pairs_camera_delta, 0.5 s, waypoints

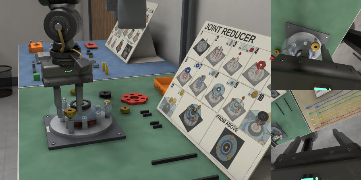R -12 -78 299, -1 94 34, 16 34 -93, 110. L -159 50 789, -1 94 34, -93 12 -34, 36. Base. Camera 398, 1 -94 -34

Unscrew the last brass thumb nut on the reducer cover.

R: position x=+0 y=+0 z=+0 | L: position x=+0 y=+0 z=+0 rotation rx=-0.2 ry=+61.1 rz=+21.7 | base forward=+0 left=+0 turn_left=+0.0
